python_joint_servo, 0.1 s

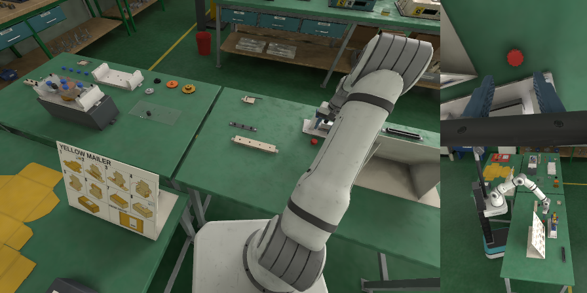R joints 34 46 88 0 46 1, 565 -338 112, 0 0 -100, 57 82 0, 48. Torso joints 591. Base. Head -2 53. Camera -3 147 764, 60 -2 -80, -4 -100 0
arm.servo_j([0.589, 0.800, 1.533, -0.001, 0.808, 0.018])
arm.gripper.move(0.048)
torso.move(0.591)
base.move(0.000, 0.000, 0.000)
head.move(-0.036, 0.932)

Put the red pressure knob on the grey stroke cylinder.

arm.servo_j([0.586, 0.823, 1.551, -0.010, 0.761, -0.215])
head.move(-0.034, 0.932)
